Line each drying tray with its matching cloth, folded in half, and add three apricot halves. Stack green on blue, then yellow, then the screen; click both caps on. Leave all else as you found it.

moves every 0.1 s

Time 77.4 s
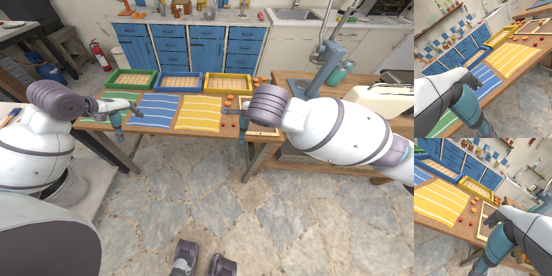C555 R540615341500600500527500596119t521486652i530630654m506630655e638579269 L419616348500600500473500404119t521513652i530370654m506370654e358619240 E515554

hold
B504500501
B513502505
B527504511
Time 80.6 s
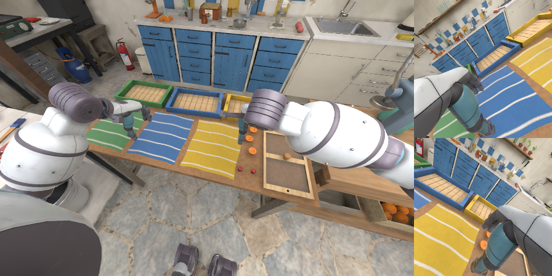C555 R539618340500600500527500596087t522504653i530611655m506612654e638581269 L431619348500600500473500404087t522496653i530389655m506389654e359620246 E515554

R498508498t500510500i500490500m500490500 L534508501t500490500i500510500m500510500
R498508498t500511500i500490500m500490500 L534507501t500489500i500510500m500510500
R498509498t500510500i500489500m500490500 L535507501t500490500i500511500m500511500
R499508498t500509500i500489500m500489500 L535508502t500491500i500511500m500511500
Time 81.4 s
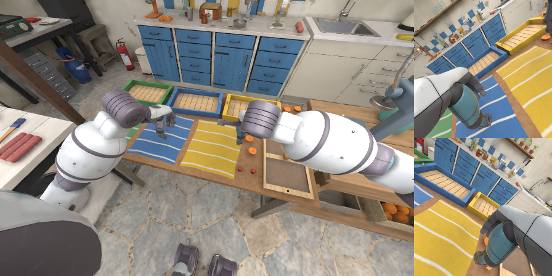C555 R538624338500600500527500596049t522522653i530591655m506592654e637584268 L459625349500600500473500404049t522478653i530409655m506409654e372628262 E515554

R498508498t500508499i500494499m500498499 L535507502t500492499i500505499m500502499
R499508498t500502500i500500499m500499500e500502499 L535507502t500498500i500500499m499500500
R498508498i500502500e500501499 L535508501i500499500m500500501
R498509498 L534508501m500499500
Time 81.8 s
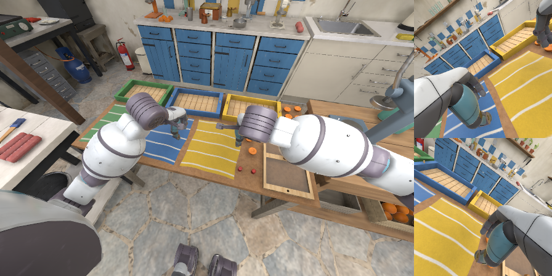C555 R537628338500600500527500596046t521525653i530591654m506591654e636586267 L473628349500600500473500404045t522475653i530409654m506409655e383634269 E515555

R498508498 L534508501
R498509497 L534508501
R499509498 L532509501500501500500
R499512498 L526511501
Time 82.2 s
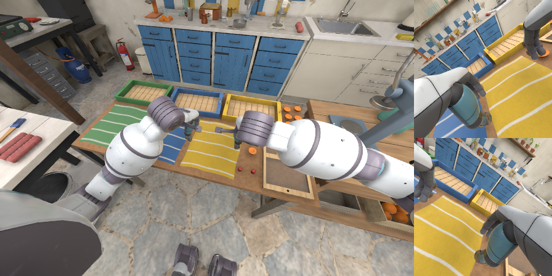C555 R537631337500600500527500596046t521525653i530591655m506591654e636588266 L486632350499600500473500404046t522475653i530409655m506408654e394638274 E515554

R499515499 L518515501
R499519499 L510518500
R500520499e500507495 L504520500
R500519499e500505496 L501519499500500499500
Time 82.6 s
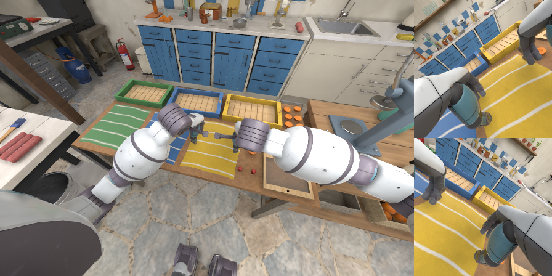C555 R536639337500600500527500596046t521525653i530591655m506591654e636591264 L490639350499600500472500404046t522475653i530409655m506408654e397640272 E515554

R500515500 L500516499
R500510500 L500511500
R500506500 L500506500
hold
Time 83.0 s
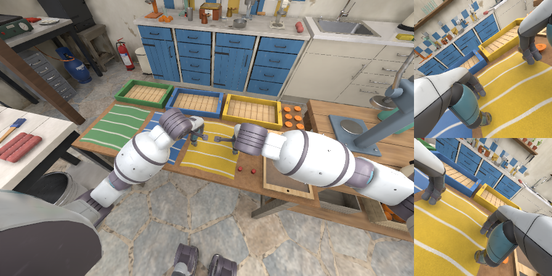C555 R536643337500600500527500596046t521525653i530591655m506591654e635592263 L490643350500600500472500404046t522475653i530409655m506408654e396641269 E515554

hold
hold
R500500500 L499501500
R500503500 L499504501
R500507500500501500500 L500507501
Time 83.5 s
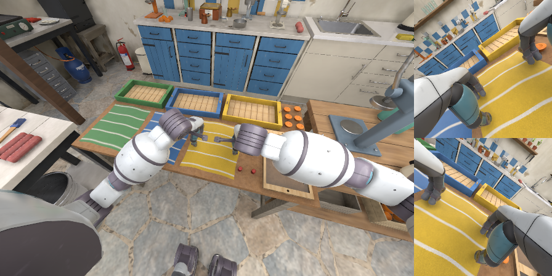C555 R536643337500600500527500596046t521525653i530591655m506591654e635592263 L490644350500600500472500404046t522475653i530409655m506408654e396641269 E515554

R500509501 L500508501
R500509501 L500508500
R500507500501500500500 L500506500
R500505499 L500505500
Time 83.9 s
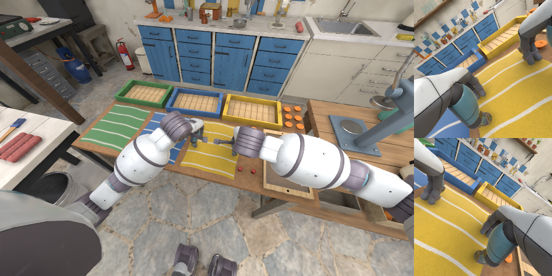C555 R536646337500600500528500596046t521525653i530591655m506591654e635594263 L490646350500600500472500404046t521476653i530409655m506408654e395641267 E515555

R500503500 L500504500
R500504500
hold
L500503500
hold
Li501500500
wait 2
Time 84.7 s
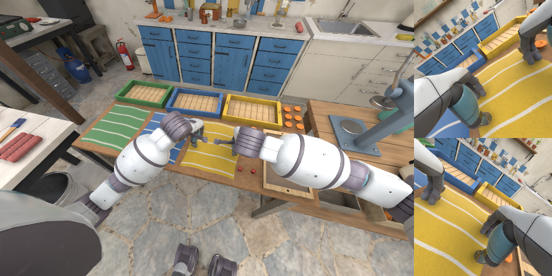C555 R536646337500600500528500596046t521525653i530591655m506591654e635595263 L490646350500600500473500404046t522475653i530409654m506408654e395641267 E515554

R500504500500500500500
R500504500499500500500 Lm500501501
R500503501
R500503500499500500500 L500504501499500500500
R500504500
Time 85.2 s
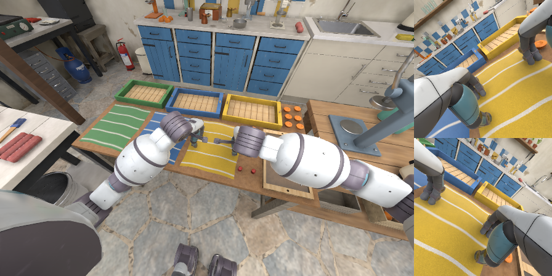C555 R536646337500600499528501596046t521525653i530591654m506591654e635594263 L490646350500600500473500404046t521476653i530409654m506409654e395641267 E515554

Rm500501500 L500504500t500499499i499500500
L500503500i499499500
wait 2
Rt500504500i500497500m500497501 Lt500498501i500503500m500503500
Rt500505500i500496500m500496500 Lt500497501i500504500m500505500
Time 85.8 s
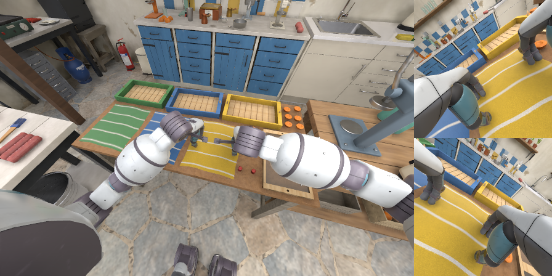C555 R536646337500600500528501596046t521525653i530591654m506591654e635595263 L490646351500600500472500404044t522474653i530410654m506409654e396641267 E515554

Rt500506500i500495500m500495500 Lt500497500i500504500
Rt500506500i500495500m500495500 Lt500495500i500504500m501500500
Ri500495500m500501500 Lt500495500i500504500m500499500
R500504499t500507499i500494500m500502500 L500504499i500504500
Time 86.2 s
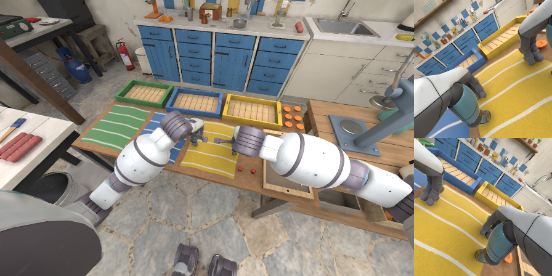C555 R536646337500600499528501596039t521528654i530588655m506587654e635594263 L490646351500600500472500404038t522470653i529415655m506409654e396641267 E515554

Rt500507499i500493499 Lt499496500i500505500
R500504499t500506499i500492499 Lt500495500i500505500
Rt500504500 Lt500494500i500506500
Rt500503500 Lt500495500i500501500
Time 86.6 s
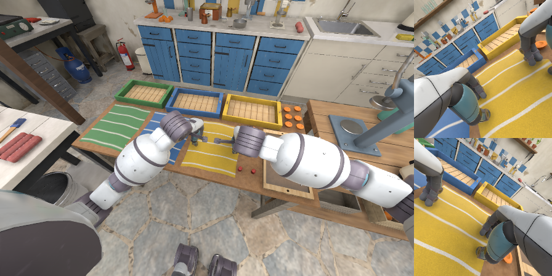C555 R537646338500600500528500596032t521535653i530587655m506589654e635594262 L490646351501600500473500404032t522466654i529417655m506409654e396641267 E515554

Rt500502500i500492499 L500504499499500501500t500495500
Rt500503500 Lt500495500
Rt500503500i500492499 Lt500495500
Rt500503500i500492499 L500503500t500494499
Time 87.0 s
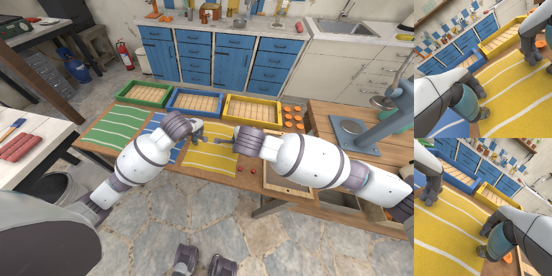C555 R537646338500600500528500596028t522538653i530585655m506589654e635595263 L490646350500600500473500404030t522462654i529415655m506409655e396641267 E515554

Rt500503500 Lt500493499
Rt500503500i500491499 Lt500494499
Rt500503500i500491499 L500504500
Rt500503500i500490499 Lt500497500
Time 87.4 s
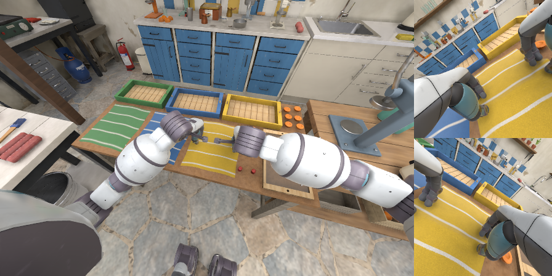C555 R537646338500600500528500596024t522542653i530583656m506589654e635594262 L490646350500600500473500404022t522456653i529416655m506409655e396641267 E515554

Ri500489499
Rt499503500i500489498 Lt500498500
Ri500487498 Lt499497500
Rt500503500i500488498
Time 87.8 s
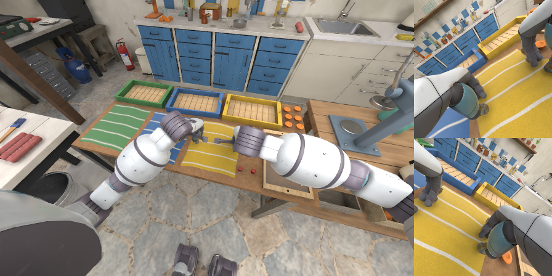C555 R537646338500600500528500596018t521545653i530578656m506589654e635594262 L490646351500600500473500404019t522453653i529416655m506409655e396641267 E515554

R499504498t500503500i500489498 Lt500497500
Rt500503500i499488498 Lt500497500
Rt500503500i499490498 Lt500497500
Rt500503500i499489498 Lt500497500
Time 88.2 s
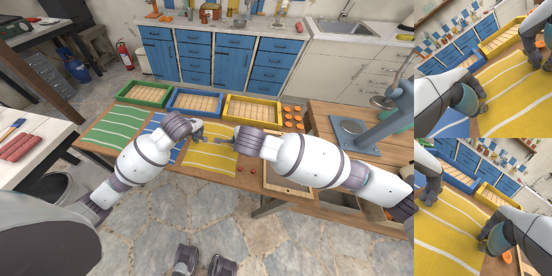C555 R537646338500600500528500596011t521548653i530571656m506589654e635594263 L490646351500600500473500404017t521450654i529416655m506409655e396641267 E515554

Rt500503500i500489498 Lt500496500
Rt500503500 L500503500t500498499i501503499m500501500
Rt500504500 Lt501488496i500510498m500504499
Rt500506500i500493498 Lt502479491i500516496m500508498
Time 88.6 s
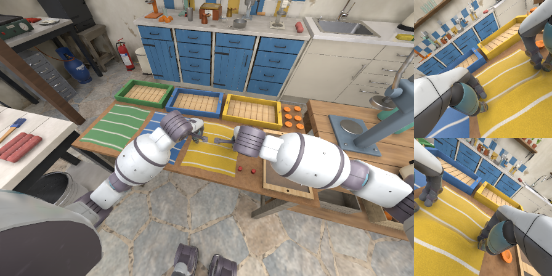C555 R537646337500600500528500596008t522550654i530567656m506589654e635594263 L490646350500600500473500404011t522446653i530419654m506410654e396641267 E515554

R500504499t501511496i499487495m500496499 L500503500t503474488i500518494m500510497
Rt502521491i498480492m500492498 L500503500t502480491i500515495
R500504499t504529486i498475489m500490497 L500503500t502485493
Lm500502500
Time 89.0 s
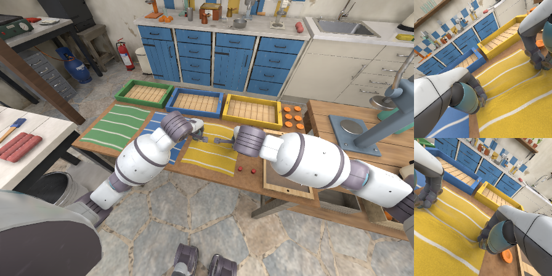C555 R536646337500600499528501596000t519555652i530566656m506581652e635595263 L490646350500600500473500404000t521435649i530424653m506419651e396641267 E515554

Rt506525489 Li499514495
Rt507522491 L500504501
Lt503485493
R501505499
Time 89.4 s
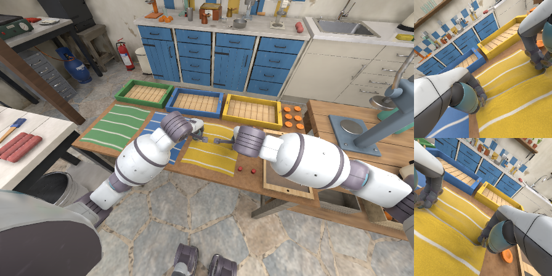C555 R536646337500600500528500596000t515560650i529564655m506578651e635595263 L490646350500600500473500404000t521435649i530424653m506420652e396641267 E515554

hold
hold
R501504499
hold
hold
R501505499
hold
hold
R501504499
hold
hold
R501505499
hold
R501504499
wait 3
R501505499
hold
hold
R501504499 L500503501
R501503499 L500502501
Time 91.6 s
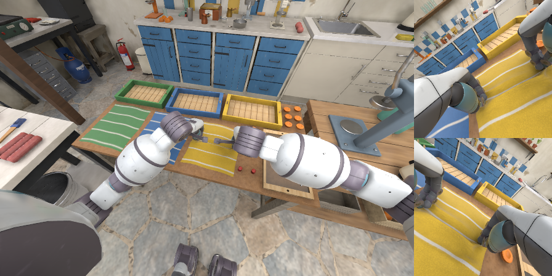C555 R536646337499600500528500596000t515561650i529564655m506578651e635595262 L490646350500600500473500404000t521434649i530424653m506420652e396641267 E515554

R501499499 L500498501
R501495499 L500494500
R500490500 L500490501i500515495
R500487500 L500487500
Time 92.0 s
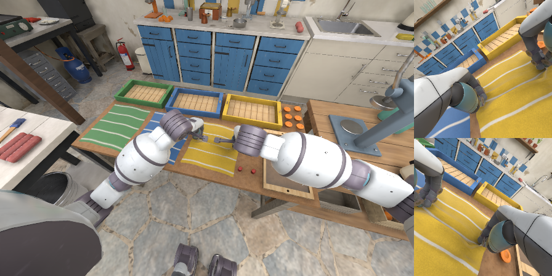C555 R536644337500600499528501596000t515561650i529563655m506578651e635594262 L490644350500600499473499404000t521434648i530423654m506420652e396641268 E515555

R500487499 L500486500m500501500
R500489499 L500489499t500511505i499500501m500498503
Lt500515505i499502501m500500503
L500499500i499503501m500502502
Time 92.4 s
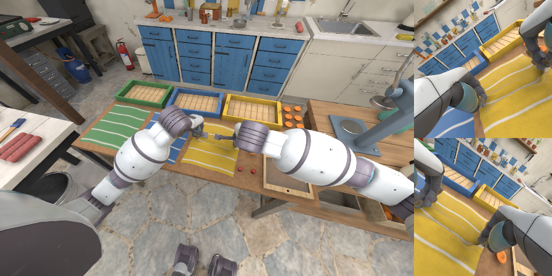C555 R536640337500600499528501596000t515561650i529563655m506578651e635593263 L490640350500600499473499404000t521441652i530424655m506419654e397641271 E515554

Ri500482491 Li500505500m500505500
R500500500 L500500500t500511501i500503500m500507500
Rt509515494i501485493m500501501 Lt500513500i500498500m500502500
Rt509507497i504489496m500503502 L500501500t500514500i500493500m500496500
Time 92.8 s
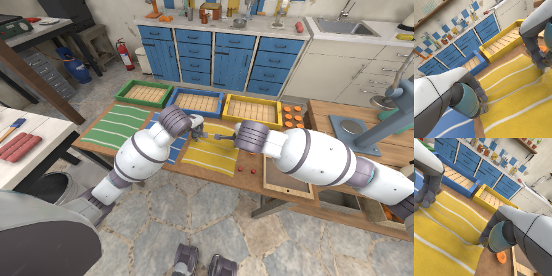C555 R536640337500600499528501596000t513561649i527564654m506579652e635593263 L490640350500600499473499404008t521455654i530427655m506426655e397641271 E515554

Rt508500499i504494498m500505502 L500501500t500512500i500490500m500491500
Rt505492502i501500500m500506502 Lt501511500i500489500m500490500
Li500493500
Ri500501500 Lt500504500
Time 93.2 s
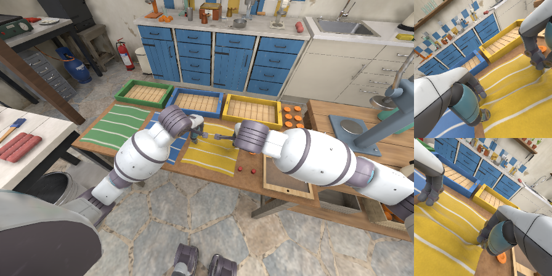C555 R536640337500600499528501596000t517557650i531563655m506585654e635593263 L490640350500600499473499404033t522469653i530415655m506415655e397641271 E515554

Rt503493502i501503501m500497500
Rm500495500
Rm500495500
Rm500495500
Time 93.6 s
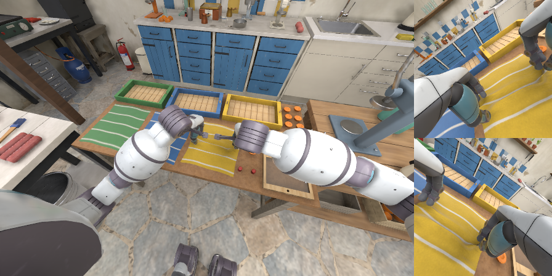C555 R536640337500600499528501596003t519550652i532566655m506581654e635593263 L490640350500600499473499404036t521470654i530414655m506414655e397641271 E515554

Ri499499500m500495500 L500502500
Rt501500501m500495500 L500503501
Rt501495501m500495500 L500504501
Rm500495500 L500504501
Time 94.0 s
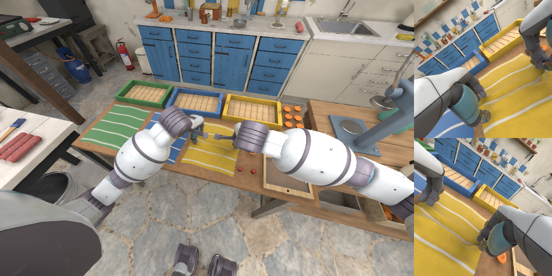C555 R536640337500600499528501596001t520549653i531565656m506575654e635593263 L490641350500600499473499404036t521470654i530414655m506414655e397641270 E515554

Rt501497500i499499499m500495500 L501504501
Rm500495500 L501504501
Rm500495500 L501504501
Rt501499500m500495500 L500504500
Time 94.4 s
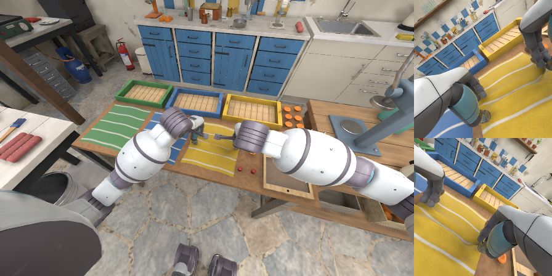C555 R536640337500600499528501596000t521546653i530564654m506568655e635593263 L490643351500600499473499404036t521470654i530414655m506414655e397641270 E515554

Rt501505499i499496499m500499499 L500504500
Rt502516495i499489496m500497497 L500504501501500500500
Rt503525491i499484493m500494496
Rt503521491
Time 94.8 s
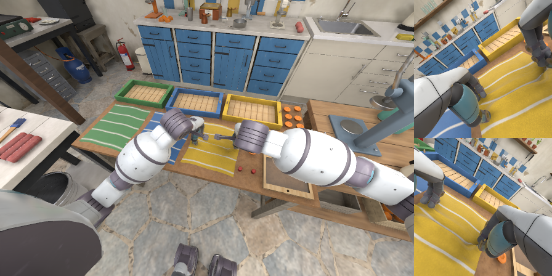C555 R536640337500600499528501596000t521551652i530563654m506563652e635593263 L490644351500600500473500404036t521470654i530414655m506414655e397641269 E515554

Rt502512495i500490496m500499500
Rt501504498i500495498m500502502
Rt500497501i500501500m500505503
Rt500497500i500501500m500504502
hold
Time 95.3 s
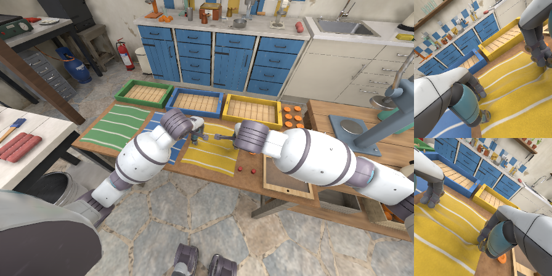C555 R536640337500600499528501596000t520548652i530564654m506566654e635593263 L490644351500600500473500404036t521470654i530414655m506414655e397641269 E515554

Rt501505498i500496498m500499499 L500503500
Rt502516495i499489496m500495498 L500506499
Rt503524490i499484493m501492496 L501507499
Rt500493502i500503501m500501501 L501504500500500499500
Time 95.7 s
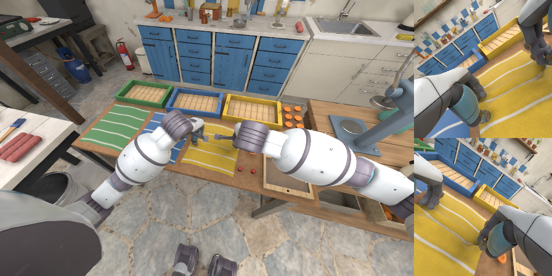C555 R536640337500600499528501596000t520552650i532562654m506563652e635593263 L490646351500600500473500404036t521470654i530414655m506414655e396642268 E515554

Rt500494502m500501502 L500503501
Rt500495502
Li500499500
Rt501501500
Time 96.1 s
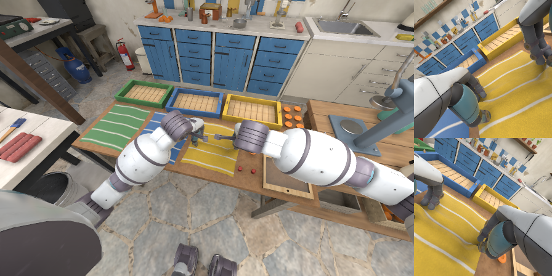C555 R536640337500600499528501596000t520547652i531566655m506564654e635593264 L490646351501600500473500404036t521470653i530414655m506414655e396642267 E515554

Rt501502500 L500502500
Rt501502501i500499500
Li500499500
Rt500503500
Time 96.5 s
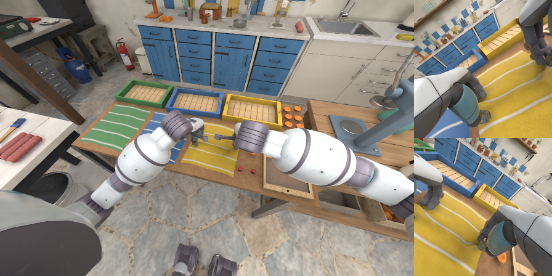C555 R536640337500600499528501596000t521549653i531565655m506564654e635593264 L490646351501600500473500404036t521470653i530414654m506414655e396642267 E515554

Rt501506498i499495498m500498499 Lt500500499
Rt502516494i499488495m500495497 Li500499500
Rt504524490i498482492m501492496
Rt503516494i499488495m500495498 L500502500t500499500i500501500m500502500
Rt502507497i500493498m500499500 Lt500497500i500504500m500505500
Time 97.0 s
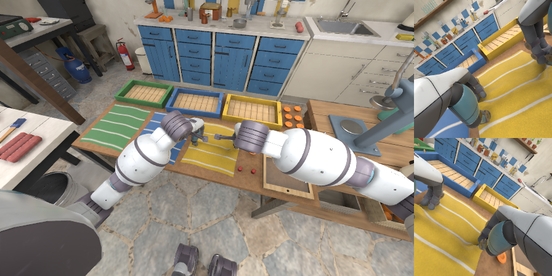C555 R536640337500600499528501596000t520552652i529564654m506561653e635593263 L490646351501600500473501404035t521470653i530415654m506414654e396642267 E515554

Rt501500500i502498500m500502501 Lt500497501
Rt501498500i501500500m500502501 Lt500497501i500504501m500505500
Lt500497500i500504500m500500499
L500503500t500496500i500505500m500498500
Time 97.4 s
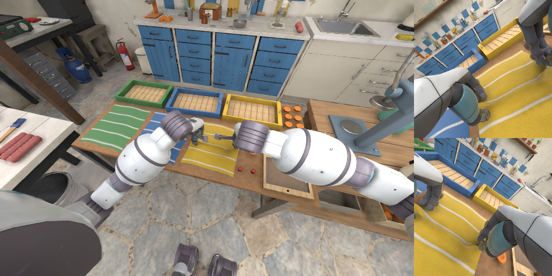C555 R536640337500600499528501596000t520550652i531565655m506563654e635593264 L490646351501600500473501404028t522467653i530418655m506417654e396642267 E515554

L500503500t500495500i500507500
Rt501506498i499495498m500498499 Lt500495500
Rt502516494i499489495m501495497 Lt500495500i500502499
Rt503517493i499488495 L500503499t500495500
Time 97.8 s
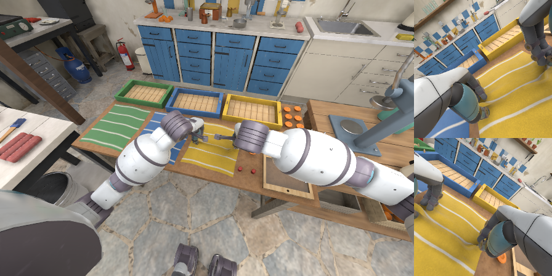C555 R536640337500600499528501596000t520552651i531563654m506562653e635593263 L490646351501600501473501404023t522461654i530420655m506416655e396642267 E515554

Rt502509497i500494498m500498499 Lt500495500
Rt501500500i500499500m499501501 L500502500t500499500i500503500m500501500
Rt500497500i500501500 Lt501489497i500510498m500505499
Lt502479492i500516495m500509497
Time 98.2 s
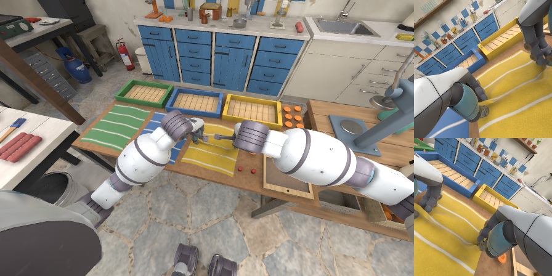C555 R536640337500600499528501596000t520550651i531564654m505563654e635593263 L490646351501600500473500404011t522455652i530427654m506419654e396642267 E515554

Lt503472489i499518493m501510496
Rt501500500 L500501500t502481492m501507498
Rt502511497i499493497m501497498
Rt503521492i499486494m501494496 L500502500i500513495
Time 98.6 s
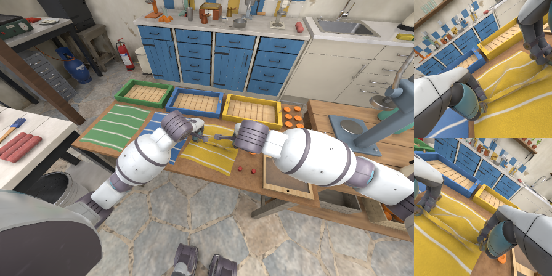C555 R536640337500600499528501596000t520552651i531563654m506562653e635593263 L490646351501600500473500404000t522448650i529430653m506426652e396642267 E515554

Rt503520492 L499503500t503482493i500514495m500503499
Rt502511496i499492497m500497499 Lm500504499
Rt501503499i498498499m500499500 Li500515495
Rt500496501i498502501m500502501 L500502500t503481493
Ri499502501 Lt503481492
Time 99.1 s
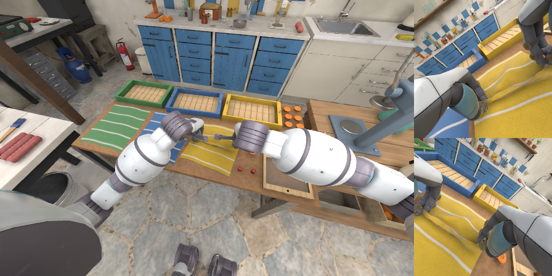C555 R536640337500600499528501596000t520551651i532564654m506562654e635593264 L490646351501600500473501404000t522449651i530430653m506427652e396642267 E515554

L500503500t502480492i500516494m500504499
hold
Rt502510497i499492497m500496498
Rt503520492i499485493m501493496 Lt502479491m500504498
Rt503523490i499484492m501492496 L501502500i499516494
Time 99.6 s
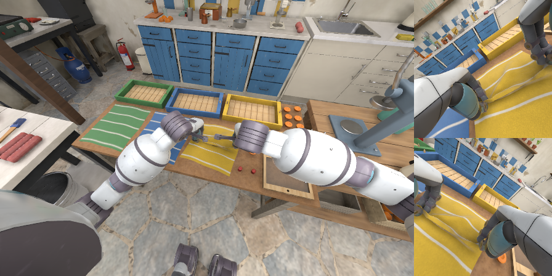C555 R537640337500600499528501596000t520552651i532562654m506562653e635593264 L490646351501600501473501404000t522449651i531430654m506427653e396642267 E515554

Rt502515494i498490496m500496498
Rt501506498i497497499m500498499
Rt500498500i497502501m499500500
Rt500495501i499503501m500502501
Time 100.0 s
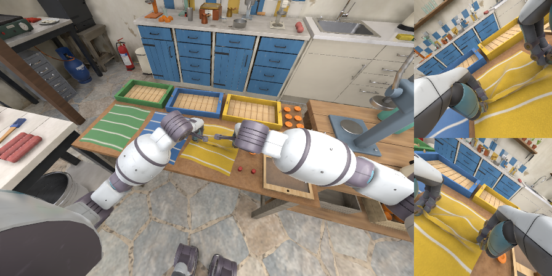C555 R537640337500600499528501596000t520553650i532562654m506562653e635593263 L490646351501600500473501404000t522449651i531431654m506430651e396642267 E515554

hold
Rm500501501
Rt500496501i500503501m500503501
Rt500488502i500513502m500513501
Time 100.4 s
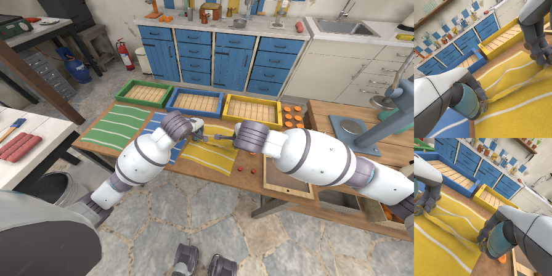C555 R537640337500600499528501596000t520549651i532565655m506564655e635593264 L490646351501600500473501404000t522449651i531431654m506430651e396642267 E515554

Rt501479501i500520501m500523501
Rt501480501i499522501m500517500
Ri499514499m500513499
Rt500495500
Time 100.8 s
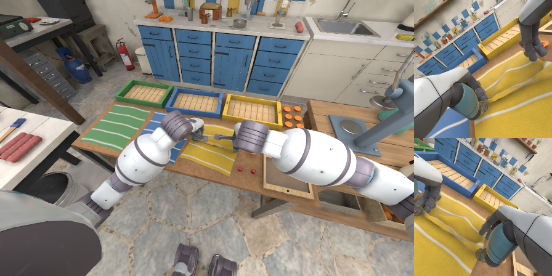C555 R537640337500600499528501596040t520527653i531589656m506586655e635593264 L490646351501600500473501404000t522449651i531431654m506430651e396642267 E515554

Ri499501499
Rt501500500m500501500
Ri499499499
hold
Rt500501501
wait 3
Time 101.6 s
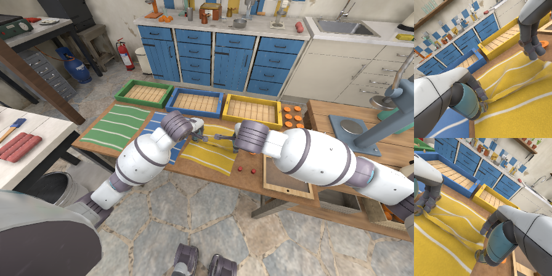C555 R537640337500600499528501596042t521527654i530589654m506590654e635593264 L490646351501600500473501404000t522449651i531431654m506430651e396642267 E515554

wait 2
R500501500
R499503500
R499504500
R499504500
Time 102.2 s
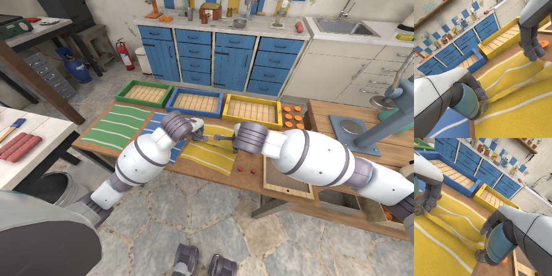C555 R536641337500600499528501596042t521527654i530589654m506590654e635593263 L490646351501600500473501404000t522449651i531431654m506430651e396642267 E515554

R499504500
R499505500
R499505500
R499505500
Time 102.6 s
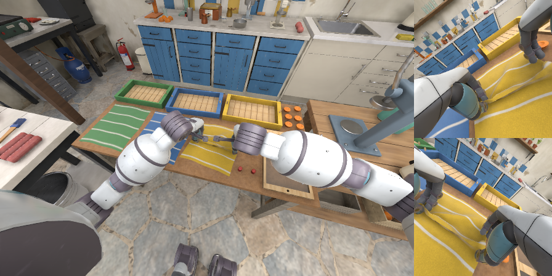C555 R536643336500600499528501596042t521527654i530589654m506590654e634594263 L490646351501600500473501404000t522449651i531431654m506430651e396642267 E515554

R498504500
R499504500501499500500
R499503500
hold
